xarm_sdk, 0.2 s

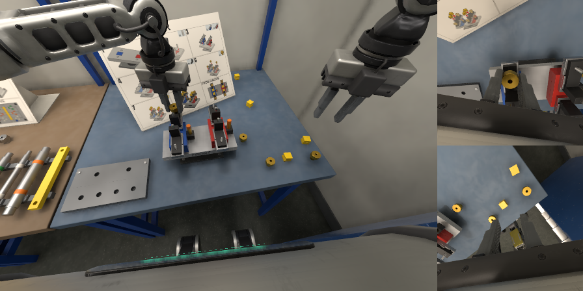R 345 -285 186, 0 1 -100, -41 -91 -1, 34. L 467 87 134, 1 0 -100, -22 -97 0, 26. Base. Head -6 54. Camera 112 -7 423, 58 -6 -81, -10 -100 0
right.set_servo_cartesian([344.7, -285.4, 186.2, -179.7, 0.3, -24.3])
right.set_gripper_position(263)
left.set_servo_cartesian([466.8, 87.2, 133.8, -179.8, -0.3, -13.0])
left.set_gripper_position(199)
base.move(0.0, 0.0, 0.0)
head.move(-5.7, 54.4)

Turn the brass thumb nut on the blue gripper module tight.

right.set_servo_cartesian([344.9, -285.0, 186.6, -179.7, 0.3, -24.3])
left.set_servo_cartesian([467.7, 87.1, 133.8, -179.8, -0.3, -33.5])
left.set_gripper_position(0)
base.move(0.1, 0.0, 0.0)
head.move(-5.7, 54.2)
